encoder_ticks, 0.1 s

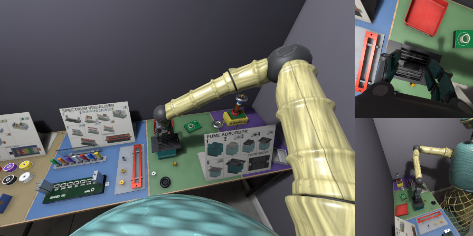R joints 105 10 57 110 -102 -55 -92, 633 137 177, 23 7 -97, 28 -96 0, 68. Torso joints 831. Base. Head 6 46. Camera 131 7 848, 69 7 -72, 10 -99 0
3240,2166,2699,3304,887,1420,997,68,831,0,0,2048,2114,2570

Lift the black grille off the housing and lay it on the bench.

3235,2167,2698,3304,878,1419,1001,68,833,0,0,2048,2115,2570
